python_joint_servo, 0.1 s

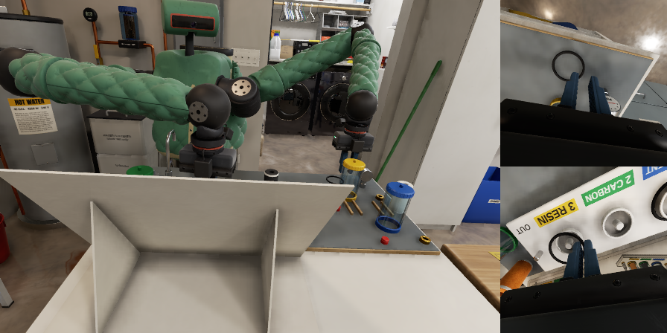R joints 102 -3 -93 85 -78 87 -98, 661 329 987, 0 0 -100, -9 100 0, 5. L joints 46 133 -61 134 107 -66 20, 304 663 957, 0 0 -100, -26 97 0, 18. Torso joints 558. Base. Camera 1135 521 1314, -88 -19 -43, -24 97 6
right.servo_j([1.772, -0.057, -1.618, 1.482, -1.370, 1.526, -1.704])
right.gripper.move(0.005)
left.servo_j([0.810, 2.322, -1.072, 2.339, 1.863, -1.156, 0.349])
left.gripper.move(0.018)
torso.move(0.558)
base.move(0.000, 0.000, 0.000)

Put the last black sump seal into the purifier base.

right.servo_j([1.764, -0.057, -1.625, 1.484, -1.377, 1.519, -1.702])
right.gripper.move(0.000)
left.servo_j([0.805, 2.314, -1.088, 2.341, 1.846, -1.140, 0.356])
